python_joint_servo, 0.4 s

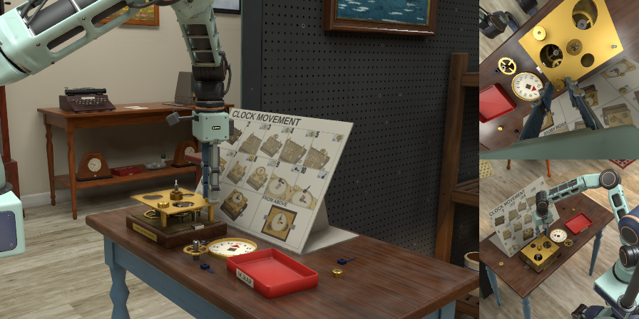R joints 26 55 59 97 -54 60 -114, 539 120 103, 1 1 -100, 26 97 1, 33. Torso joints 330. Base. Camera -32 -847 395, 55 81 -19, 83 -56 1
arm.servo_j([0.460, 0.966, 1.034, 1.693, -0.947, 1.052, -1.987])
arm.gripper.move(0.033)
torso.move(0.330)
base.move(0.000, 0.000, 0.000)

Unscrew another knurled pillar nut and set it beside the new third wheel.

arm.servo_j([0.374, 0.873, 0.875, 1.694, -0.800, 0.959, -1.212])
torso.move(0.331)
